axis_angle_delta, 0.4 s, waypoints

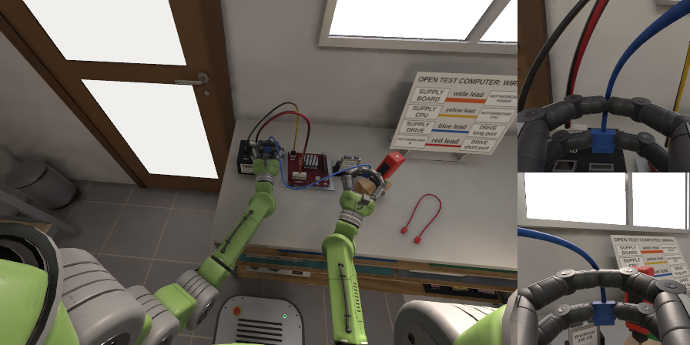R 512 -296 1066, 88 -39 26, -41 -91 -1, 0, tips 19 -9 129, 18 0 130, -18 17 130, -18 -18 130. L 655 21 1004, 100 0 3, 0 -100 1, 0, tips 18 9 131, 18 -5 132, -18 -18 130, -18 18 130. Base. Camera 104 6 1589, 58 5 -81, 9 -100 0

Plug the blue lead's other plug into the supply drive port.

right gripper: 0.0; thumb: 0.0 1.7 -1.2; index: 0.0 -2.6 -2.4; middle: 0.0 -2.9 -2.0; ring: 0.0 2.9 -2.1
left position: 0.1 -0.1 -0.9; rotation: 0.36 0.93 0.00 1.2; thumb: 0.0 -1.8 -1.6; index: 0.0 3.0 -2.8; middle: 0.0 2.9 -2.0; ring: 0.0 -2.8 -2.0
